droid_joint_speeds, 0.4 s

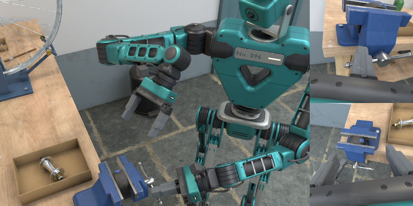R joints 88 58 -69 128 -125 106 83, 467 -274 245, 64 -30 -71, -43 -90 0, 94. L joints 36 -7 -42 71 59 -34 141, 542 -202 62, 42 -87 -25, -90 -43 1, 0. Torso joints 217. Camera 1047 -21 841, -73 -26 -64, -33 94 -1

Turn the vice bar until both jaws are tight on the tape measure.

[0.00, 0.00, 0.00, 0.00, 0.00, 0.00, 0.00, 0.00, -0.01, 0.00, 0.00, -0.07, 0.09, 0.04, -0.12, 0.99, 0.000]
